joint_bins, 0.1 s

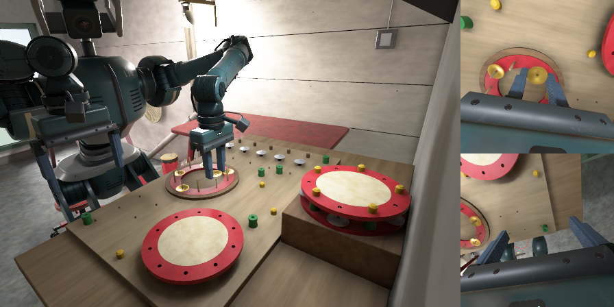R joints 121 52 -105 119 -69 90 -115, 374 -198 164, 0 0 -100, 0 -100 0, 110. L joints 109 23 -111 98 -74 75 -111, 452 67 76, 1 -1 -100, 0 -100 1, 35. Torso joints 270. Base. Camera 869 -348 376, -60 69 -40, 77 64 -5

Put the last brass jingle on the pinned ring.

128 128 128 128 128 128 128 255 127 128 127 128 126 127 129 60 128 128 128 128
